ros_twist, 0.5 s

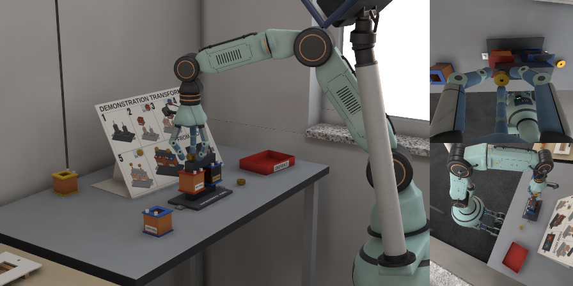R 502 127 148, 0 0 -100, -60 -80 0, 37, tips 0 -27 146, 23 13 147, -23 13 147. Base. Camera -474 1721 717, 47 -84 -28, -87 -49 -1

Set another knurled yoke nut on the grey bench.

twist: {linear: {x: 0.000, y: 0.000, z: 0.000}, angular: {x: 0.00, y: 0.00, z: -0.74}}
gripper: {position: 0.037}
thumb: {thumb_x: 0.000, thumb_y: 0.000, thumb_z: 0.000}
index: {index_x: 0.000, index_y: 0.000, index_z: 0.000}
middle: {middle_x: 0.000, middle_y: 0.000, middle_z: 0.000}
cmd_vel: {linear: {x: 0.000, y: 0.000}, angular: {z: 0.000}}
